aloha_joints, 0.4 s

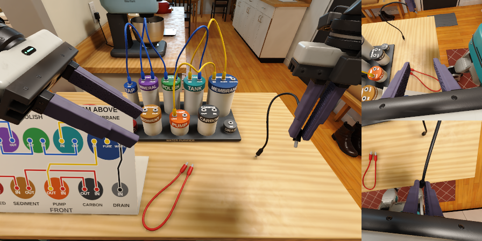R joints 108 53 -86 104 113 -108 73, 395 -251 251, -14 4 -99, -31 -95 0, 13. L joints 112 65 -87 124 131 -62 -27, 355 83 312, 5 -71 -70, -100 -7 0, 56. Torso joints 374. Base. Head 0 43. Camera 153 0 509, 73 0 -68, 0 -100 0
[1.954, 1.134, -1.516, 2.161, 2.280, -1.082, -0.475, 0.44, 1.884, 0.932, -1.496, 1.807, 1.980, -1.890, 1.274, 0.10, 0.374, 0.000, 0.000, 0.000, 0.001, 0.751]

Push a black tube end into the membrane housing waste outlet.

[1.953, 1.136, -1.517, 2.163, 2.279, -1.080, -0.474, 0.44, 1.972, 0.871, -1.458, 1.924, 1.930, -1.841, 1.074, 0.00, 0.375, 0.000, 0.000, 0.000, 0.001, 0.751]
